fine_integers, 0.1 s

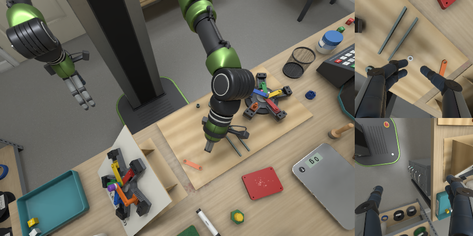R 192 -221 159, 29 0 -96, 96 0 29, 126, tips 0 -75 146, 12 74 147, -12 74 147. L 541 78 89, -3 5 -100, 55 -83 -6, 25, tips 0 22 145, 12 -20 147, -12 -20 147. Base. Camera 685 -86 697, -40 15 -90, 50 86 -8
19171,-22144,15940,20625,20602,3105,12610,0,-7487,14558,1152,7370,14671,-1151,7370,14671,54124,7765,8930,-29586,-8867,261,2510,0,2183,14533,1151,-2026,14664,-1152,-2048,14656,0,0,0

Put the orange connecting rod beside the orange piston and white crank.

19164,-22138,15938,20617,20598,3111,12610,0,-7483,14560,1152,7361,14675,-1151,7360,14675,55877,1058,7759,-29555,-9141,176,2505,0,2190,14529,1151,-2035,14659,-1152,-2057,14651,-9,15,1
